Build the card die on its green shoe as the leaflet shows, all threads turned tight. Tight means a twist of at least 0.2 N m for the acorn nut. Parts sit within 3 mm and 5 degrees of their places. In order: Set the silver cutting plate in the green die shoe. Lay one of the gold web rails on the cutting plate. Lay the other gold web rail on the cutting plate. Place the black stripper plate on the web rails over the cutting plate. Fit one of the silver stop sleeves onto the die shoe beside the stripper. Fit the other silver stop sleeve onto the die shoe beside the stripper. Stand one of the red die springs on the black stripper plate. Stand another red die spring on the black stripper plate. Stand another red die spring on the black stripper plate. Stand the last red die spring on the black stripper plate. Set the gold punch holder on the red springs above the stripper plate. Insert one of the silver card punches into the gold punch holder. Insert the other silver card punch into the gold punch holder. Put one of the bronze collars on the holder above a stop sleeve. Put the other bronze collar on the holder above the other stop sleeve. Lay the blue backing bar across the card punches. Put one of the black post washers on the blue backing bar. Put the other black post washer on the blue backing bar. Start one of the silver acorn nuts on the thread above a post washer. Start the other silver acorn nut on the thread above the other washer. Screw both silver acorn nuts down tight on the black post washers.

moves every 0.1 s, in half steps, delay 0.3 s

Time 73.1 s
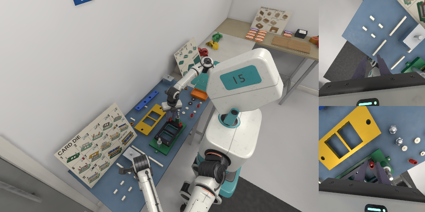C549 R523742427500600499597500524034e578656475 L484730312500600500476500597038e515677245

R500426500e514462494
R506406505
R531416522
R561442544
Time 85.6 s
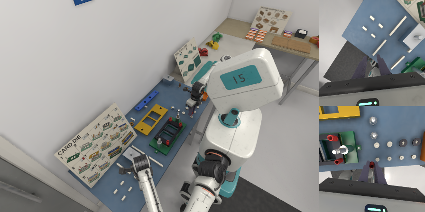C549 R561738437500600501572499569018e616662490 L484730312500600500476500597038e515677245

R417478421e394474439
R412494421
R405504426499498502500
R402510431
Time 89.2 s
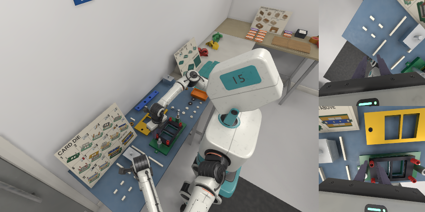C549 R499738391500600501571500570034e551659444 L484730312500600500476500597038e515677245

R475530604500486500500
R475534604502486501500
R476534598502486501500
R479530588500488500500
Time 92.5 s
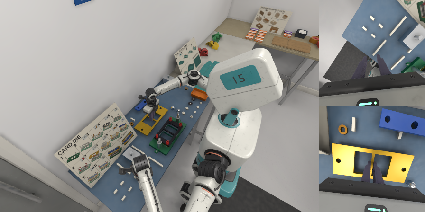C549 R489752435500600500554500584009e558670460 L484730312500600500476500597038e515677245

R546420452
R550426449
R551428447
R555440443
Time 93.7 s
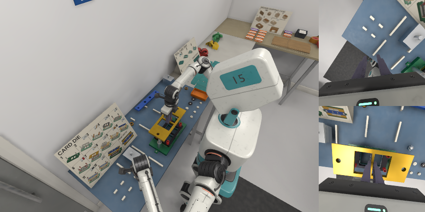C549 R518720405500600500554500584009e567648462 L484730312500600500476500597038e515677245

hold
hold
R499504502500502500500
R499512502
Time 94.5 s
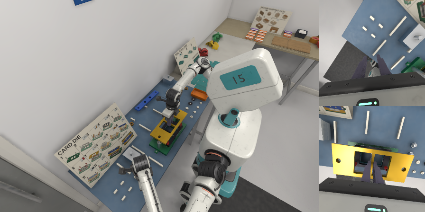C549 R520723403500600500555500583009e566649462 L484730312500600500476500597038e515677245

R500514500
R500518500
R500528500
R500536500
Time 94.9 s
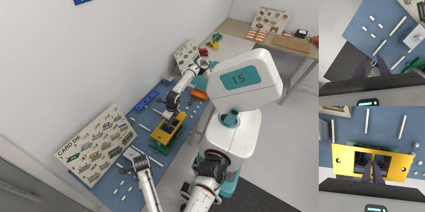C549 R520727403500600500555500584009e566650462 L484730312500600500476500597038e515677245

R500528500
R500514500
R500502500
hold
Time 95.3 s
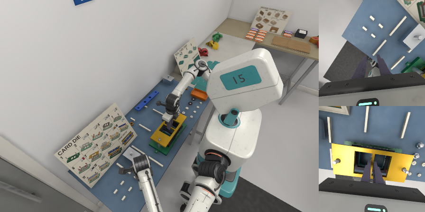C549 R520734403500600500555500584009e564654462 L484730312500600500476500597038e515677245

hold
R500502500500500500527
hold
hold
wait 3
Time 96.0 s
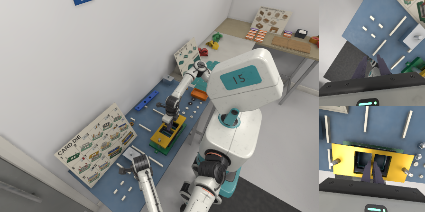C549 R520736403500600500555500584009e564655462 L484730312500600500476500597038e515677245

hold
hold
R500486500
R501464503
R504446524500504500500e525470512
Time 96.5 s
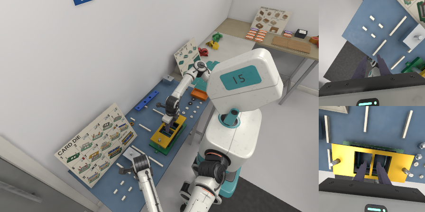C549 R520736403500600500555500584036e564655462 L484730312500600500476500597038e515677245

R510440561500510500500e545470531
R516444590499514497500e564482552
R518456607498518499500e573492556
R518474616500520500500e577502556
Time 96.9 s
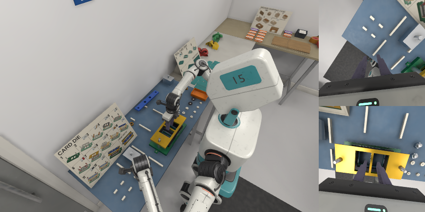C549 R520730405500600500556500583036e566652463 L484730312500600500476500597038e515677245

R521494620501518498500e574512550
R520506622503518499500
R520512622503520499500
R520512622501520498500
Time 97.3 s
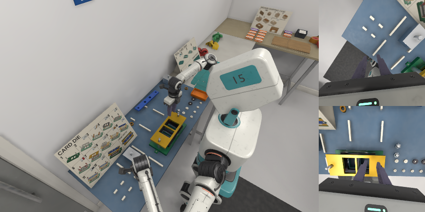C549 R524720427500600499566501575036e582650475 L484730312500600500476500597038e515677245

R520512622500520500500
R520512622502520501500e553516519
R520512622503518499500e547512514
R518510621503518499500e535514511
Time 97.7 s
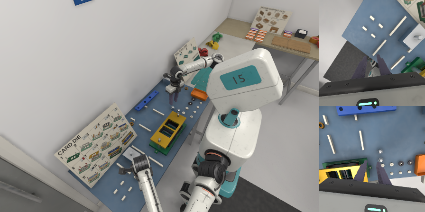C549 R528722454501600499576500565036e597655484 L484730312500600500476500597038e515677245

R520512622503520499500e527516509
R520512622502520501500e519514507
R519512619502518501500e511514505
R518512621502518501500e501512503
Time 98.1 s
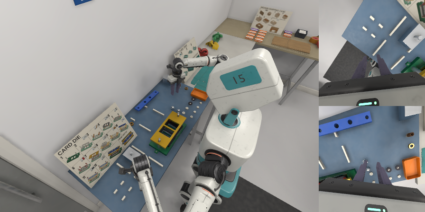C549 R533724481500600499585500553036e608659488 L484730312500600500476500597038e515677245

R518510621502520501500e488510501
R517510618503520499500e474512498
R517512614503518499500e460510496
R514510594502514501500
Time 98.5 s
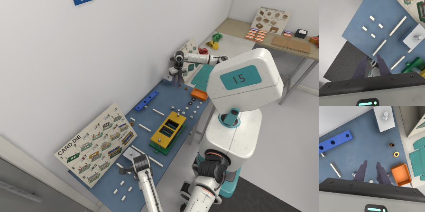C549 R538727507500600499592500540036e610662489 L484730312500600500476500597038e515677245

R507506566502510501500
R504504538503506499500
hold
R496500503
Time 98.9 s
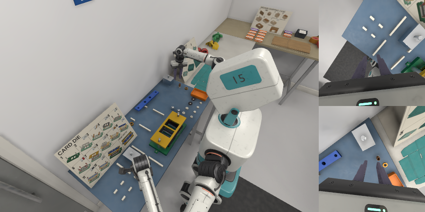C549 R542729531500600498596500527036e603664488 L484730312500600500476500597038e515677245

R497500501502500501500
hold
hold
B504500500
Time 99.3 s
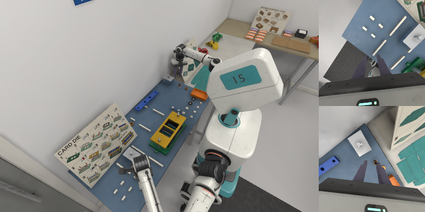C549 R543730536500600499597500525036e599665487 L484730312500600500476500597038e515677245

B517500500
B533500500
B543500500
B544500500
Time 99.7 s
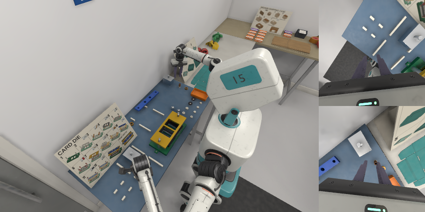C549 R542730536500600500597500525036e599665488 L484730312500600500476500597038e515677246

B536500501
B520500501
hold
hold
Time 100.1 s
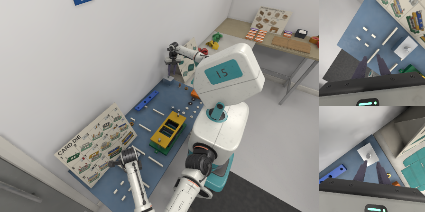C549 R530730544500600500597500525036e585665496 L471730320500600500476500597038e501677254

hold
hold
hold
hold
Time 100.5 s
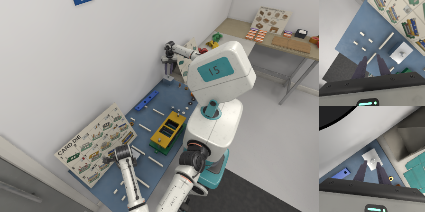C549 R523730547500600500597500525036e580665499 L465730323500600500476500597038e496677257

R500502500
R501516503
R503530504
R503538504
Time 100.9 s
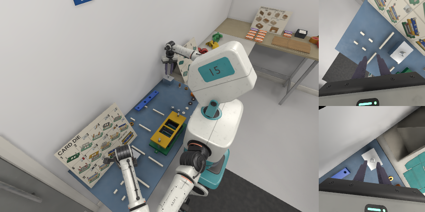C549 R523730547500600500597500525036e580665499 L465730323500600500476500597038e497677256

R502540501
R500534500
R500526500
hold
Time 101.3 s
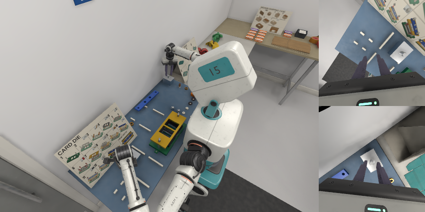C549 R524736548500600500597500525036e580668499 L465730323500600500476500597038e496677256

hold
hold
hold
R500500500500500500464
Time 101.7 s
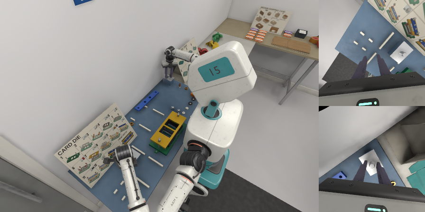C549 R524741548500600500597500525036e581670499 L465730323500600500476500597038e496677256

hold
hold
hold
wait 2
R500498500
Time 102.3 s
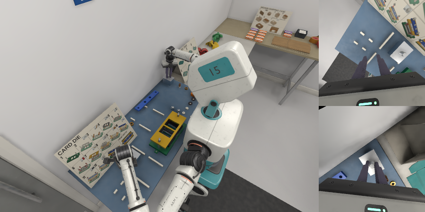C549 R524741548500600500597500525019e581670499 L465730323500600500476500597038e496677256

R500478500
R500454496
R498426477
R498410450
R500426424
R501454409499498502500
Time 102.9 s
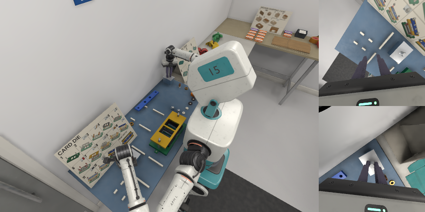C549 R524738548501600499597499525019e581669499 L465730324500600500476500597038e496677256

R502470401
R501470398500498500500e536482500
R500470397500498500500e528484498
R500470397e519488498
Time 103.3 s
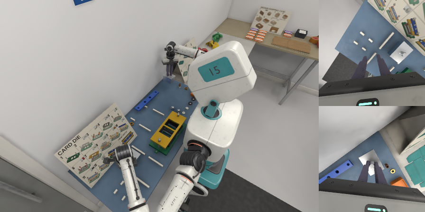C549 R524725533500600500597500525019e591662500 L465730323500600500476500597038e496677256

R500470397497498501500e510490498
R501470398e504488497
R501470398498498499500e500482496
R500470397e492478494
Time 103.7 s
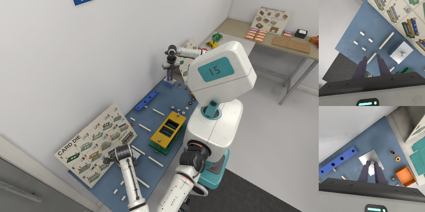C549 R524720514500600501596500526019e598660500 L465730323500600500476500597038e496677256

R499472399500498500500e486478493
R499472399e479476492
R499470399497498501500e476474490
R501470398e469472487
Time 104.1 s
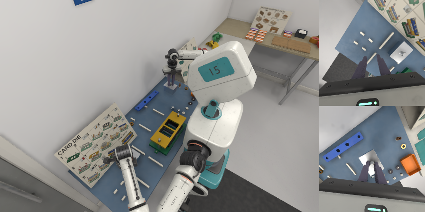C549 R524715489500600500596500527019e598656500 L465730323500600500476500597038e496677256

R501472398500498500500e463470484
R501472400500498500500e459464480
R501472400e457460474
R499470399e452460470
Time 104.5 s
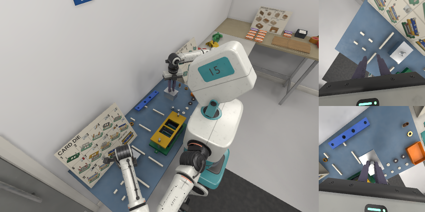C549 R524710468500600500596500529019e593651497 L465730323500600500476500597038e496677256

R500474397500498500500e450460466
R499480399e448460461
R501492400498498499500e445464457
R501504400497498501500e444470455
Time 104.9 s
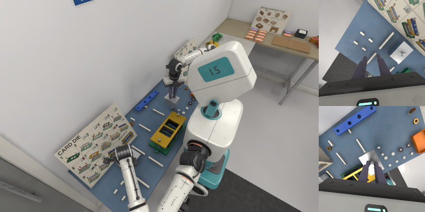C549 R525705446500600500596500529019e583643492 L465730323500600500476500597038e496677256

R500522406499498502500e443480454
R500538420500498500500e443488454
R501540445e456498467
R500530469e472504484
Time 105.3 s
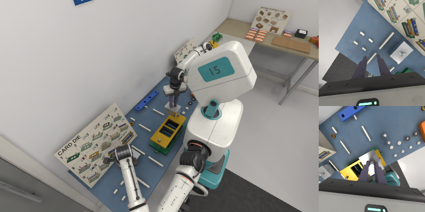C549 R525705424500600500595500531019e571636483 L465730323500600500476500597038e496677256

R499514488e487504494
Re498500499
hold
hold
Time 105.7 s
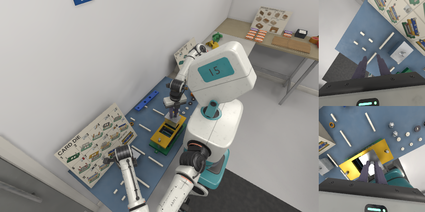C549 R525714411500600501595500532019e561635475 L465730323500600500476500597038e496677256

R498502499
R498510499
R501514498
R501514498
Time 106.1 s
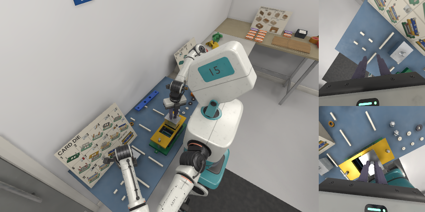C549 R525715410500600500595500532019e560635475 L465730323500600500476500597038e496677256

R501522498
R500534500e489510499
R500540500e487512498
R500538500e487514500
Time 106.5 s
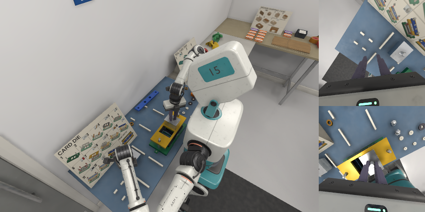C549 R525719410500600500595500532019e559636475 L465730323500600500476500597038e496677256

R500526500e491510500
R500512500e496504500
hold
hold
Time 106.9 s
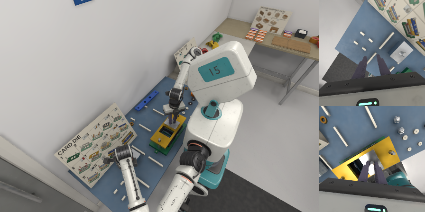C549 R525729410500600500595500532019e555640475 L465730323500600500476500597038e496677256

hold
R500500500500500500524
hold
hold
hold
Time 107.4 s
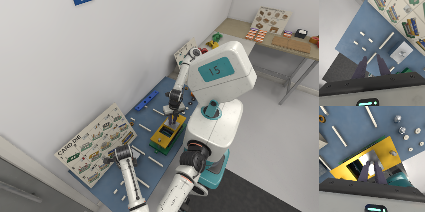C549 R525731410500600500595500532019e554641475 L465730323500600500476500597038e496677256

hold
hold
hold
hold
R500488500 L498496513
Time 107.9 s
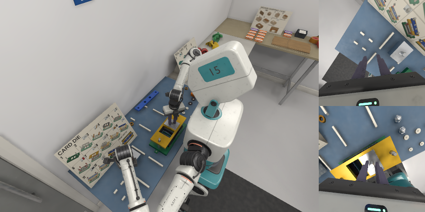C549 R525731410500600500595500532025e555641475 L465730323500600500476500597038e496677256

R500468500 L495490533
R505452516500504500500 L491484563
R514448543500512500500e556480530 L487484594
R524458572500518500500e579490548 L485492611
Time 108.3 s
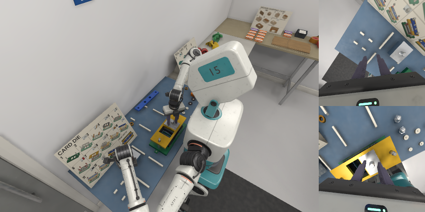C549 R524730410500600500595500532043e555641475 L465730324500600500476500597038e496676257

R533480595500524500500e594510562 L484506613
R537498605500530500500e602526564 L487514594
R536504607501530498500e603534558 L491516567503498499500
R536506607501530498500e604540547 L495512538
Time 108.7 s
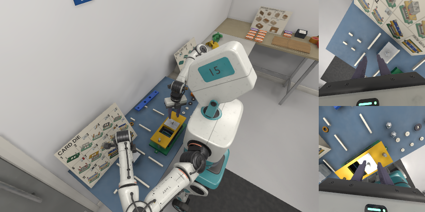C549 R527719419500600500597500524043e566637482 L462727342500600499476501597038e483662271

R535508609501530498500e604546538 L496504513502500501500
R537510610503530499500e600550527 L499500502
R537510610503530499500e596552518
R535510609503530499500e590552511
